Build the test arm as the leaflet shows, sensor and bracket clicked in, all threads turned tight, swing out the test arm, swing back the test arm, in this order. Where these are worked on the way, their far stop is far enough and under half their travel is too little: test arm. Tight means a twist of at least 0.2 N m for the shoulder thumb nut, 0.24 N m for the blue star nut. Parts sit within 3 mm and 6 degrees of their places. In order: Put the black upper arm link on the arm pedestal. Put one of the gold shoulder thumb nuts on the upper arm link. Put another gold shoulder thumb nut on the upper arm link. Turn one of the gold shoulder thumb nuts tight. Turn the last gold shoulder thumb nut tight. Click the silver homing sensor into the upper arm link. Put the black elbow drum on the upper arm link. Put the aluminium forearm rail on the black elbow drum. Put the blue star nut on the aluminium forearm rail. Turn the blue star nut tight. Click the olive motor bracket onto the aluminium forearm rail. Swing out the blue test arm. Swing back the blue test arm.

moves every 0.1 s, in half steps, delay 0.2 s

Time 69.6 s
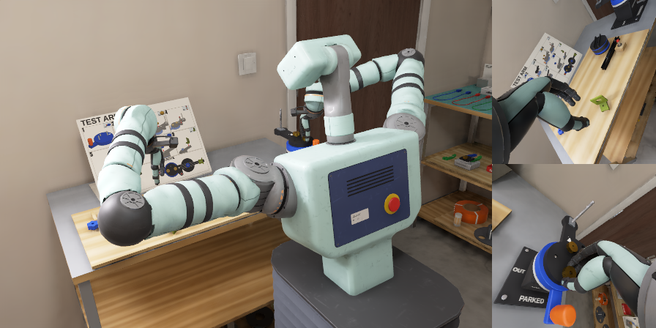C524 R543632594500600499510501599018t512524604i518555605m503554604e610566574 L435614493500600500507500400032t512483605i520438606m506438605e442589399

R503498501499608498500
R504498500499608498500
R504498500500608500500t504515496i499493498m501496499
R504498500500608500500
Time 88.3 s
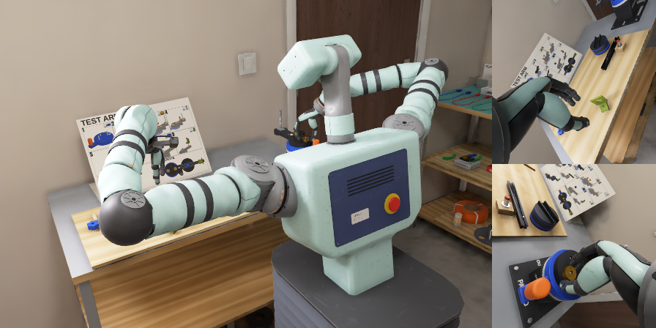C524 R543632594500600501413500550030t513518604i518560605m503561605e635575567 L435614493501600500507500400032t512483605i520438606m506438605e442589399

Rt500505500i500496500m500495500
Ri500496500m500495500
Rt500502500i500498500m500499500
Rt500504499i500497499m500499499
Rt501509498i500494499m500498499
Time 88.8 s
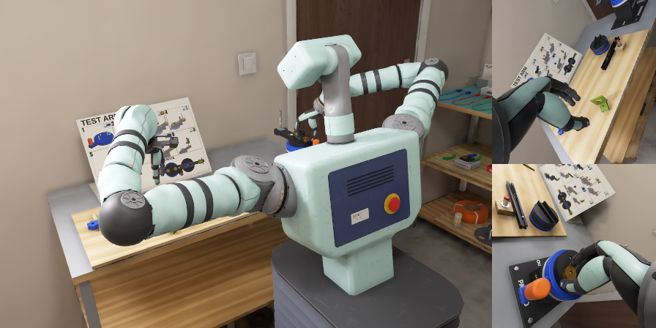C524 R543632594500600500414500550021t513523604i518556605m504556605e635575567 L435614493500600500507500400032t512483605i520438606m506438605e443589399

Rt501514496i500491498m500496499
R502496499
R502498499500506500500t501513496i500491497m500496499
R502498499499544498500
R502498499499586498500
R499498498500604500500i499491498e438466519
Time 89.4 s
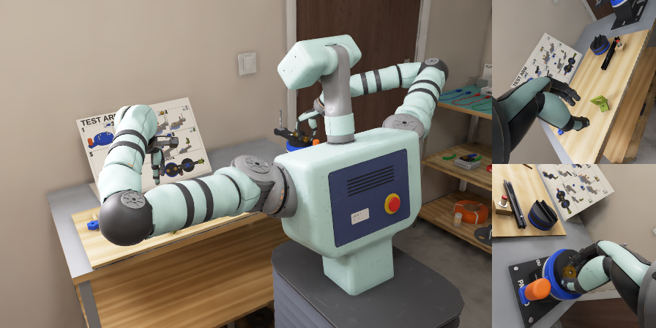C524 R543632594501600499427501569018t512525604i519555605m503554604e634574568 L435614493500600500507500400032t512483605i520438606m506438605e443589399

R499496498501606502500
R500496500502608499500
R500496500502608499500t504513496
R500496500502608499500
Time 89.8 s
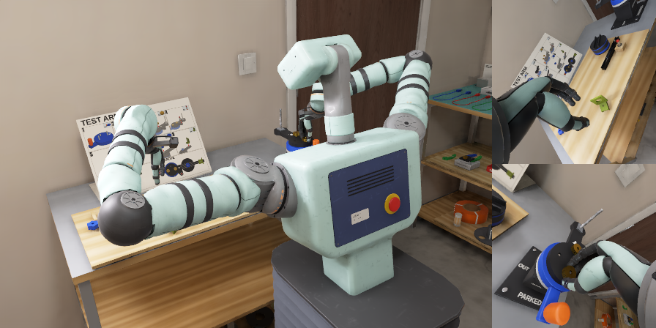C524 R543632594500600499490501599018t511524604i518555605m503554604e618567572 L435614493500600500507500400032t512483605i520438606m506438605e442589399

R503496501501608497500
R503496501499606498500
R503498501500606500500
R503498501500608500500t503513497i499494498m500499500
